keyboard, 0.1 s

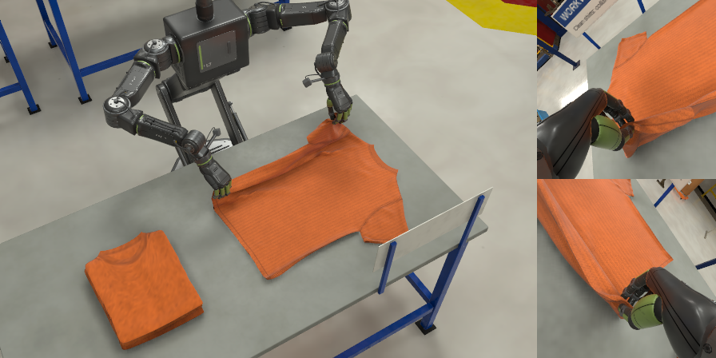R -191 1639 1325, -11 99 7, 81 13 -57, 1, tips 17 43 122, 21 60 125, 4 58 124, -13 56 122, -28 57 109. L 222 1552 1586, -9 99 10, -61 -13 78, 1, tips 15 -42 122, 22 -58 125, 4 -58 124, -13 -53 121, -28 -55 109. Base. Camera 1721, -1 77 64, 100 1 0

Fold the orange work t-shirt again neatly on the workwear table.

R> a1 w1 x1 L> a1 w2 x1 B 1 0 0.0
